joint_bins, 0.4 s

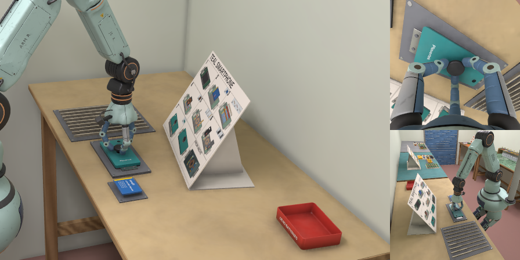R joints -17 21 121 -5 30 -69, 371 122 36, 0 0 -100, -1 100 0, 30, tips 0 -22 145, 21 12 146, -20 11 146. Torso joints 240. Base. Camera -189 -1517 907, 40 82 -42, 91 -41 7

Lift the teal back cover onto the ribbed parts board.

128 126 127 128 130 128 25 128 132 125 123 125 123 133 125 123 128 128 128 128
